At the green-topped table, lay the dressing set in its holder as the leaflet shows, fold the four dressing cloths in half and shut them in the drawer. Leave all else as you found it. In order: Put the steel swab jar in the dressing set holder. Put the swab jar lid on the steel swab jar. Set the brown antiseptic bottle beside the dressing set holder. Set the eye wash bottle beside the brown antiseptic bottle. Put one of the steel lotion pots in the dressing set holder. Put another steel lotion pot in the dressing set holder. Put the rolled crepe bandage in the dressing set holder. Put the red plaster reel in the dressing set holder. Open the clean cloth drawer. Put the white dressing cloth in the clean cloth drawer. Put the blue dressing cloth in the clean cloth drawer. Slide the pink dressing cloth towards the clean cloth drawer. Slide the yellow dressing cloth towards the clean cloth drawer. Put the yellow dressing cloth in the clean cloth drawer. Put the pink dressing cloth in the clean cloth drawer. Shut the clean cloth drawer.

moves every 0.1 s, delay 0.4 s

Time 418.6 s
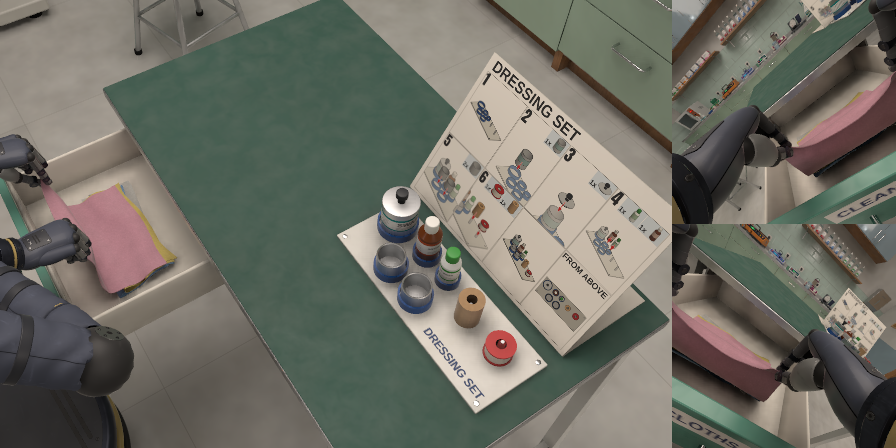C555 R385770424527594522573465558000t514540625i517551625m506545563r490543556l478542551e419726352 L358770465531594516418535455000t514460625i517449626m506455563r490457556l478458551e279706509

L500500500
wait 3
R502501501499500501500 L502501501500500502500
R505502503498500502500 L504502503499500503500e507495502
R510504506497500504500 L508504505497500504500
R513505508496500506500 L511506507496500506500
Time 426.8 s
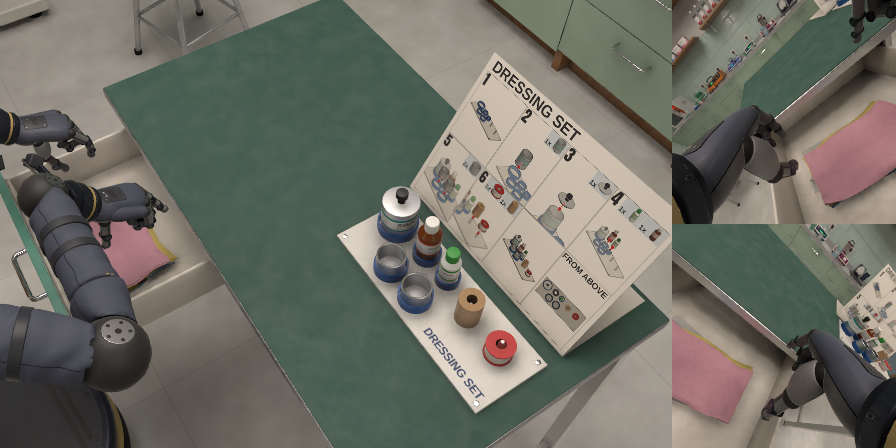C555 R411758431504600504578494562072t515488623i515606624m507543574r490541566l479539560e430706345 L373762474521597512414524454025t515481624i515425625m507457574r490460566l479461560e289696513

R515491464502500497500e492483453 L479502480505501488500e494522493
R514492466502500497500e489483455 L480502481505501489500
R513493470502500497500e487485460 L483502483505502491500
R509495478e489489471 L487502487504501494500
R505497486501500499500e492493482 L492501492502500496500
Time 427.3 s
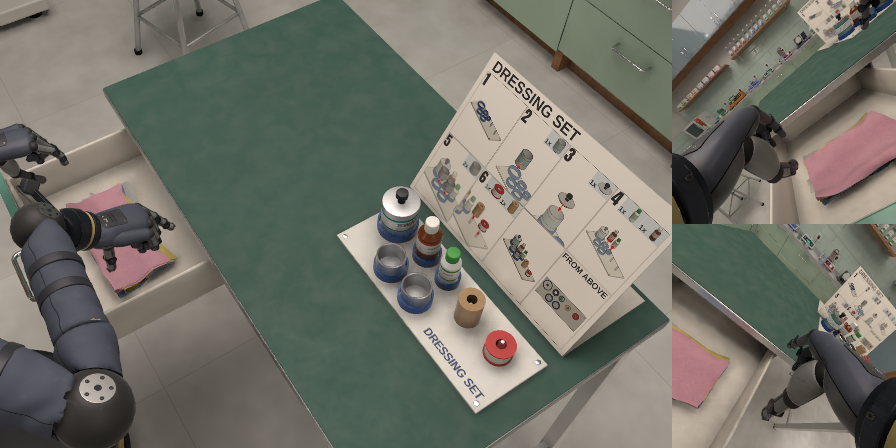C555 R418751414510599508577487562072t515488623i515606624m507543574r490541566l479539560e430700325 L364760464541589521421546459025t515481624i515425625m507457574r490460566l479461560e284704510

R503499494e496496492
L499501500
hold
hold
hold
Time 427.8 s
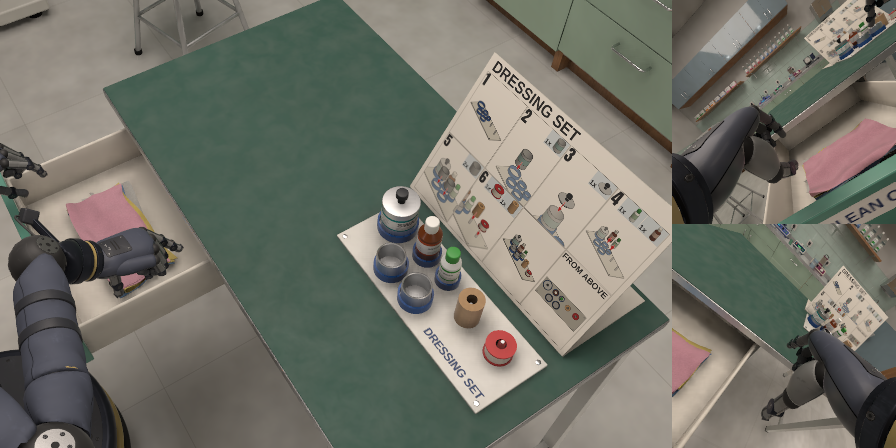C555 R424748402514598511577482561072t515488623i515606624m507543574r490541566l479539560e425693306 L357760457552581526427559464025t515481624i515425625m507457574r490460566l479461560e282713507

Lt500503501i501496501m499500504r500500501
Lt500513502i502486502m499498520r500502514l501501504
Lt500522501i502479501m498477542r498490540l501500525
Lt500526498i503475498m498445545r495457554l497477546
Lt500520497i505483498m499446531r496433540l492442540
Li504490498m500462510r498443517l492437518
Lm500482500r502475501l496459499
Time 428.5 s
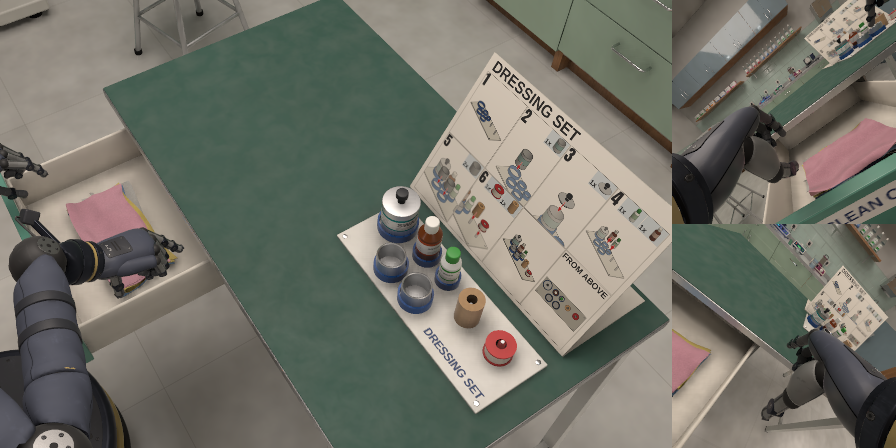C555 R424748402514598511577482561072t515488623i515606624m507543574r490541566l479539560e425693305 L357760457552581526427558464031t515485625i515420626m506458580r490461569l479461560e282713507

Lm500491499r502491498l500483494
L500500499t500496501i500504501m500504499r501502499l501515504
L498500496501500499500t500488501i500512501m500512500r500510499l501508504e497506498
L495500492t500484501i500512501m500512500e495511495
L491501485501500498500t500487500i500511499m500513500r500512500l500505501e493519490
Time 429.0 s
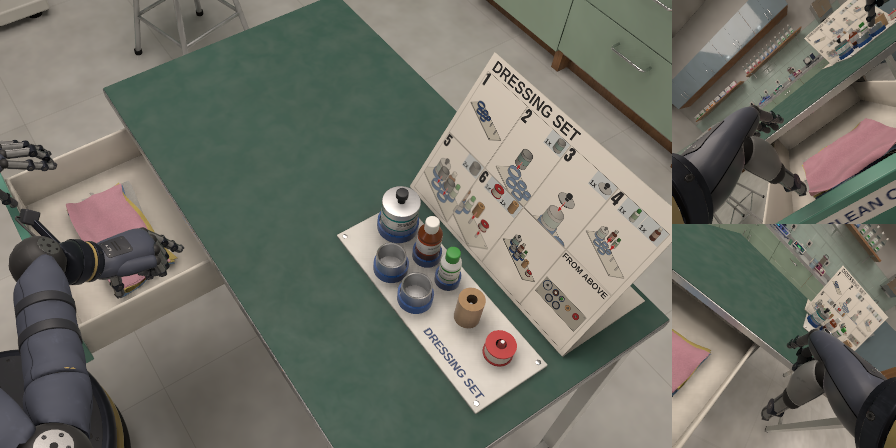C555 R424748402514598511577482561072t515488623i515606624m507543574r490541566l479539560e425693305 L357760457552581526427558464096t515512623i521395624m504399626r486397623l472402605e282713507

L487502479501499497500t500488500i500511500m500512500r500512500l500511501e491527484
L484503475501499497500t500487500i500512500m500512500r500512500l500512500e488532479
L484504472501499496500t500487500i500513500m500512500r500512500e484534475
L484506472502499497500t500489500i500512500m500510500r500511500e481532473
L485508474502499497500t500497500i500505500m500505500r500505500l500504500e484527473
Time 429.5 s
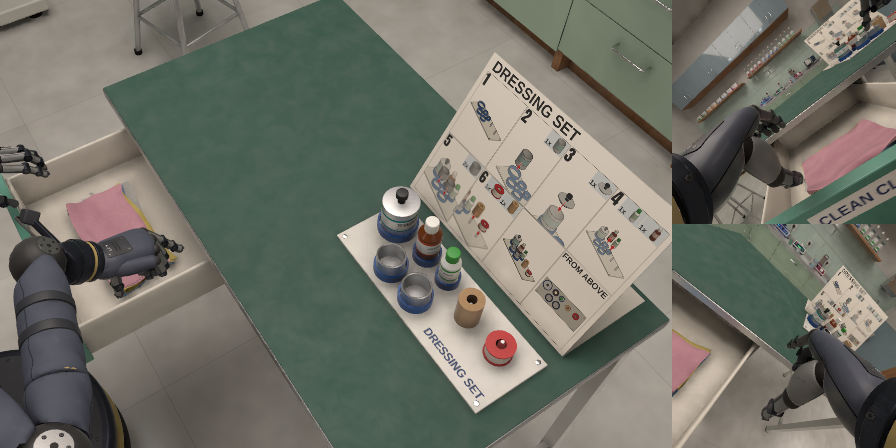C555 R424748402514598511577482561072t515488623i515606624m507543574r490541566l479539560e425693305 L355760453554580527428560465074t515497624i521408625m504409625r487408621l473409609e281718504

L486510476t500498500i500505500m500503500r500505500e484524474
L488512476500499498500t500497500r500502500e486522475
L490514478500499499500t500498500e488519475
L492515481500498499500t501491498i500505499m500503499e488515476
L494518484500498500500t500498500i500501500m500501500e493513479
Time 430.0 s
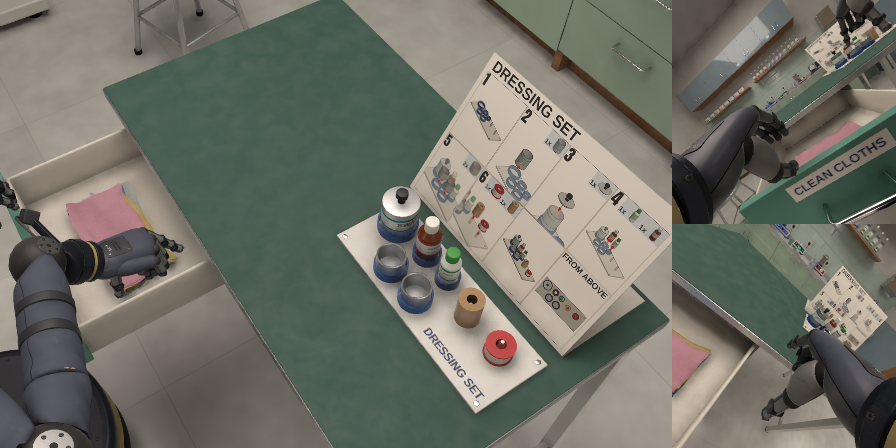C555 R424748402514598511577482561072t515488623i515606624m507543574r490541566l479539560e425692305 L347763439557576530433565465041t515482624i521425625m504426625r488425622l473422609e273735491

L496520486500498501500i500499500
L497522488499497502500t500503501
L498521489499497502500e496510482
L500520491499497501500t500501500e492508482
L501520492499498501500e495507485
